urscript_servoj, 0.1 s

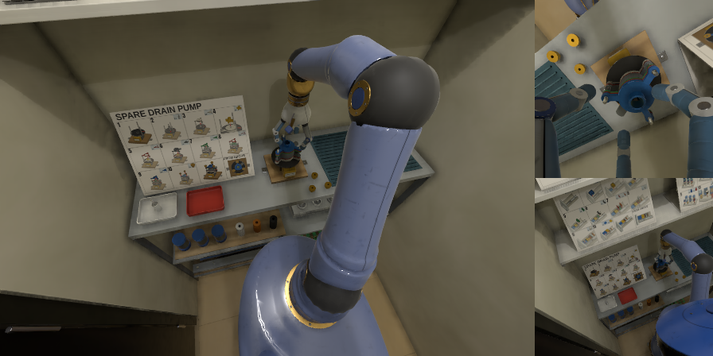R joints 26 22 26 95 -10 66 -28, 513 -46 166, -1 0 -100, 86 51 -1, 76, tips 0 -46 146, 40 23 146, -40 23 147. Torso joints 511. Base. Head -11 55. Camera 12 138 675, 57 -11 -82, -18 -98 0
servoj([0.4495, 0.3798, 0.4470, 1.6648, -0.1791, 1.1467, -0.4957])
rq_move(118)
set_thumb([0.000, -0.046, 0.146])
set_index([0.040, 0.023, 0.146])
set_middle([-0.040, 0.023, 0.147])
set_torso([0.511])
set_base([0.000, 0.000, 0.0000])
set_head([-0.1847, 0.9527])

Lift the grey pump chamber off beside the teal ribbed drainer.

servoj([0.4157, 0.4316, 0.4535, 1.6518, -0.2012, 1.1049, -0.4921])
set_index([0.039, 0.023, 0.146])
set_base([0.000, 0.000, -0.0001])
